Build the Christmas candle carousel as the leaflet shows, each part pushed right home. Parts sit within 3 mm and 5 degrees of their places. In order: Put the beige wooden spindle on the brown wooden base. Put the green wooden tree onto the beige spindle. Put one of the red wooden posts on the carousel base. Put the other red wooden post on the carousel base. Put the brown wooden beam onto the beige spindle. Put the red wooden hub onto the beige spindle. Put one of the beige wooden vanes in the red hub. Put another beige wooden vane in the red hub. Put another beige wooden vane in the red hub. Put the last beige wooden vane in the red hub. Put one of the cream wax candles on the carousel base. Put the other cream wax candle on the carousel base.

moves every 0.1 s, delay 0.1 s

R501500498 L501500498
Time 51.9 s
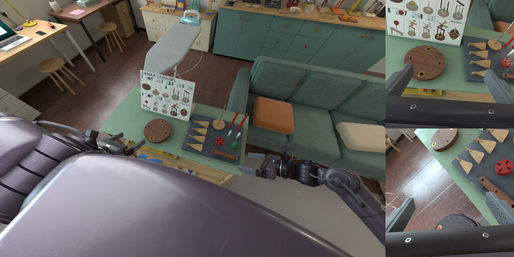C559 R560642293428559538566541563110e624583193 L436627314535556575593487466110e391523283 E524559

B501502503
B502506511
B503511523
B505516534
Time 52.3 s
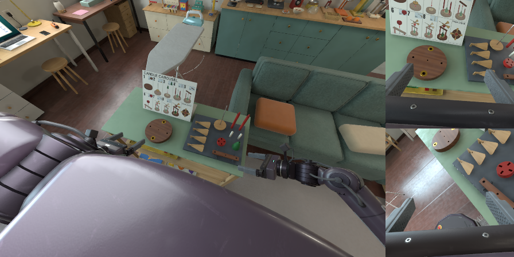C559 R560642293428559537566541562110e623583194 L435627315535556575593487466110e390523284 E524559

B507522544
B508527553
B509531561
B510533567
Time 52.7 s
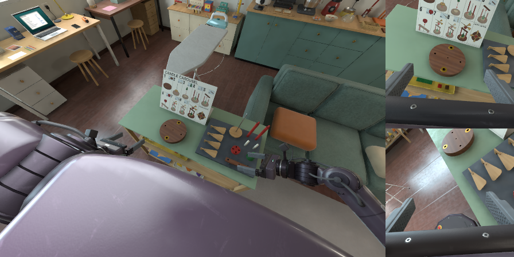C559 R560642293428559537566541562110e623584193 L435627315535556575593486466110e391523283 E524559

B510536573
B510538576
B511538577
B511538577
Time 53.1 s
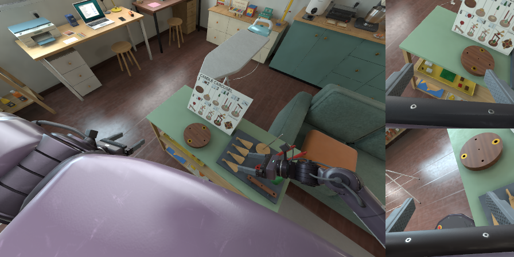C559 R560642293428559537566541562110e624583192 L435627314535556575593486466110e391523283 E524559

B510538576
B510536572
B509533566
B509529559
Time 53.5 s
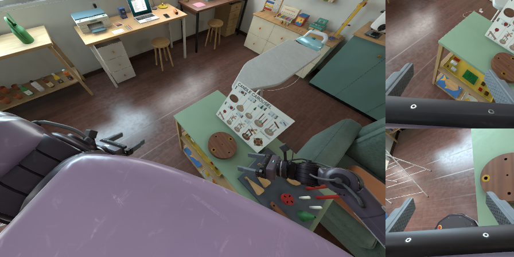C559 R557642292428559537566542562110e619582190 L433626313535556575593487466110e387523281 E524559

B508525552
B506521544
B504517533
B503511521
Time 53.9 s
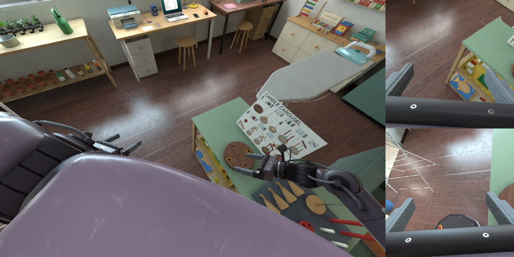C559 R555641291429559537566541563110e621582189 L431627312535555575593486466110e388523281 E524559

B502505510
hold
hold
R501501497
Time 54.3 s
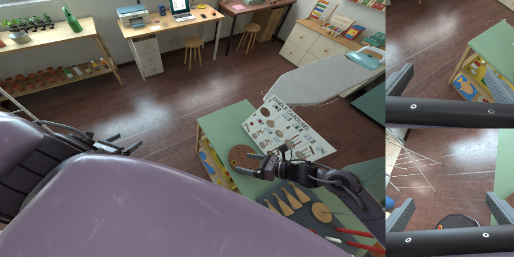C559 R556642291428559537566541563110e619582190 L431626312535556575593487466110e386523281 E524559

L498502496
hold
hold
hold
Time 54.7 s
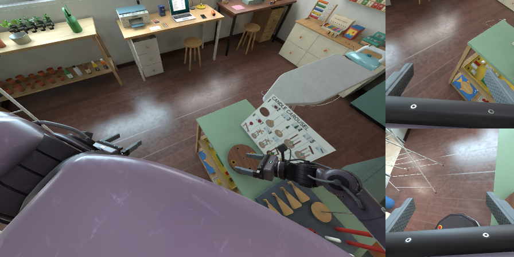C559 R555642291428559537566541563110e619582190 L431627312535555575593487466110e387523281 E524559

R503501497
hold
R500500497 L500500497
E489497
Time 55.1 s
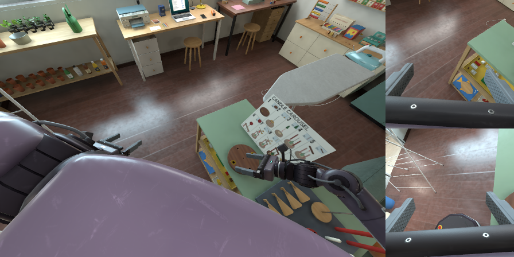C559 R555642291428559537566541563110e619582190 L431626313535556575593487466110e386523281 E524559

E465490
L502501497 E432481
E399473
E375467
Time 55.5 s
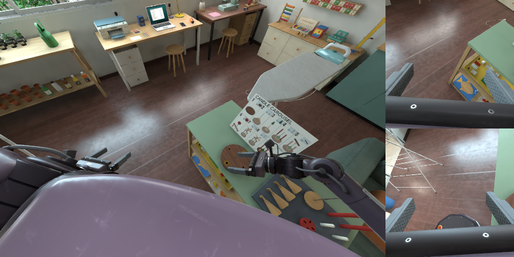C555 R539643302422559519549541577110e626584219 L414628293516556582599487490110e378524252 E510555

E364463
R503501498500500500500 E366463
E382468
E410476
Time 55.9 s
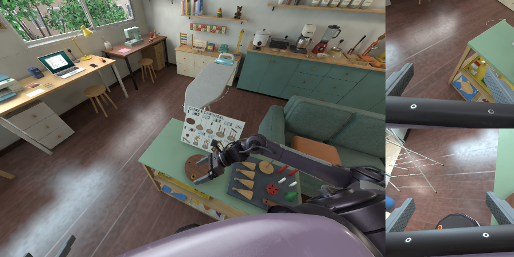C546 R495646310424559473499541591110e612587287 L394631233469556577588487545110e387527180 E477546

E446486
hold
hold
hold
